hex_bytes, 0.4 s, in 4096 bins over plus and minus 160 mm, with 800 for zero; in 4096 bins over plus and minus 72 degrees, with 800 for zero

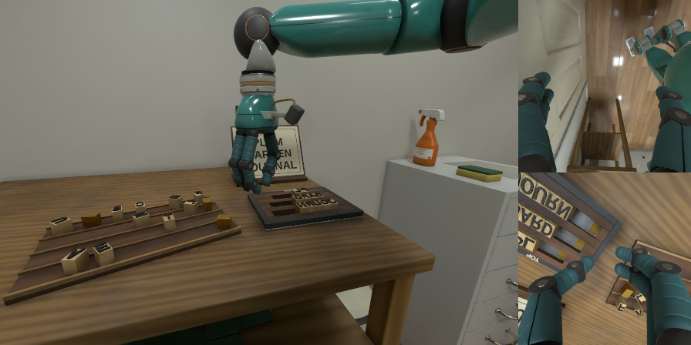R 0 124 382, 1 100 -2, -60 -1 -80, 26, tips 0 -22 146, 12 21 147, -12 20 147. L -301 -74 -274, -1 100 0, 96 1 27, 126, tips 0 75 145, 12 -74 147, -12 -74 147. Base. Head -46 16. Camera 201, 0 27 96, 100 0 0

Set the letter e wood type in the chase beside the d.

6DDBBD7D67F87EFCF4CB280080080080080080080080E7FE800800800800800800000800800800800800800800800800800800800800800
